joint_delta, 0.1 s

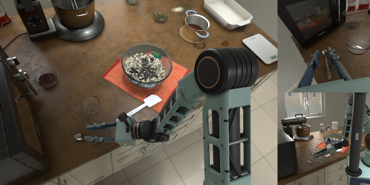R joints -24 44 14 138 115 58 -6, 210 433 70, -20 89 -41, 98 21 0, 32. Torso joints 432. Camera -9 242 818, 53 8 -85, 29 -95 9

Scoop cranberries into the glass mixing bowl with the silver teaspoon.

R495548492483510510465500
